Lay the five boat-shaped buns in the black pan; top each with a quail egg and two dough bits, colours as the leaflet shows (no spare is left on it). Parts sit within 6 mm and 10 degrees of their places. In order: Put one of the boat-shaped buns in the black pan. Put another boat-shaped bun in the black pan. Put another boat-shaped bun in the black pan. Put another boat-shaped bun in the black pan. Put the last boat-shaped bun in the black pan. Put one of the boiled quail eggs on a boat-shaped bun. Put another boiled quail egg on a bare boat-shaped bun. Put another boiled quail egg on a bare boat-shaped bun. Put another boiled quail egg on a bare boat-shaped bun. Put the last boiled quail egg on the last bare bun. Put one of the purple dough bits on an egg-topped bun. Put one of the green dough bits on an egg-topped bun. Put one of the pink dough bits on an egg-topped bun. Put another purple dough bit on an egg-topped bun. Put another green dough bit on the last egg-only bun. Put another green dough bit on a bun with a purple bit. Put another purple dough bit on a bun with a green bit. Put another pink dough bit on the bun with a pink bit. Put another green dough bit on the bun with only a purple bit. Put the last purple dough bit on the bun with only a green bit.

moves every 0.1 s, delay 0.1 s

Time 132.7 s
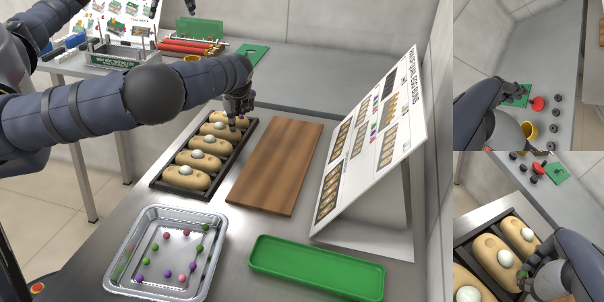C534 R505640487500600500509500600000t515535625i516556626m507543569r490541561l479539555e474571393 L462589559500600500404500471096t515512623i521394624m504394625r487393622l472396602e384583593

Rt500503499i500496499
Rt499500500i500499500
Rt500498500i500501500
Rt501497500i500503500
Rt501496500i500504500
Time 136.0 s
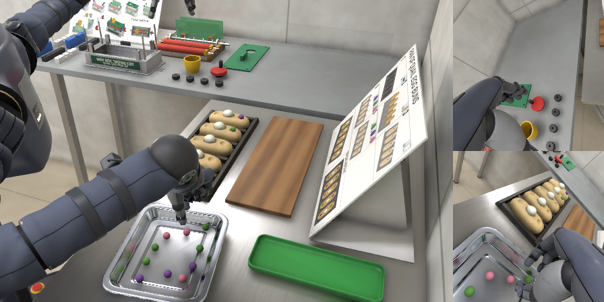C534 R481637400500600501510499600012t515527624i515566625m507543574r491540566l479539559e421599328 L462589559500600500404500471096t515512623i521394624m504394625r487393622l472396602e384583593

hold
hold
R501507500
R501514500
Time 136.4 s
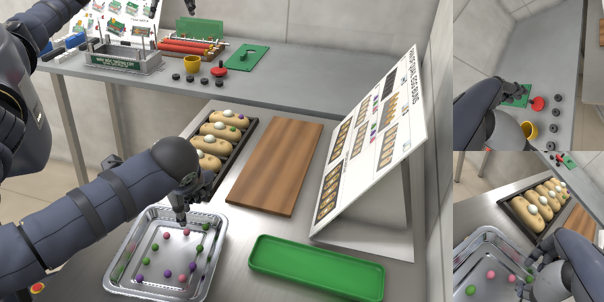C534 R481637400500600500510500600012t515527624i515566625m507543574r491540566l479539559e421599328 L462589559500600500404500471096t515512623i521394624m504394625r487393622l472396602e384583593

R500518499
R500519499
R500516500
R500511500
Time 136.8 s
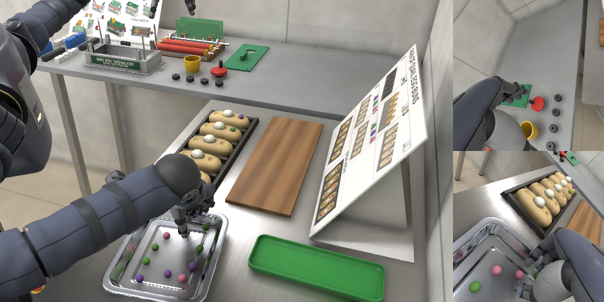C534 R481645400500600500509500600012t515527624i515566625m507543574r491540566l479539559e420599327 L462589559500600500404500471096t515512623i521394624m504394625r487393622l472396602e384583593

R500506500
hold
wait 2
Rt500503500i501495500
hold
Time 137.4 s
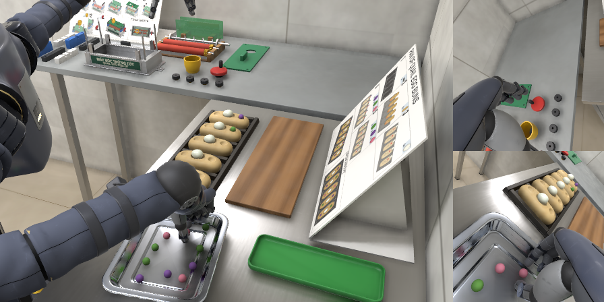C534 R481647400500600500510500600012t515527624i515566625m507543574r491540566l479539559e420600327 L462589559500600500404500471096t515512623i521394624m504394625r487393622l472396602e384583593

hold
Rt499503500i500495500
Ri500496500
Rt500503500i500495500
